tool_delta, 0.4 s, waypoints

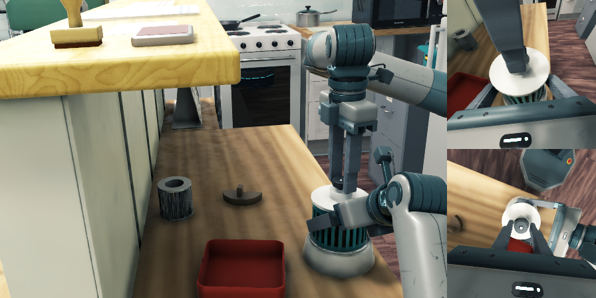R 213 386 794, 0 100 1, 28 1 -96, 44. L 210 476 799, -24 59 77, 95 0 30, 106. Camera 562, -2 36 93, 100 5 0

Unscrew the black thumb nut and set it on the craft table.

R499500500499501620500 L498500501500500500495
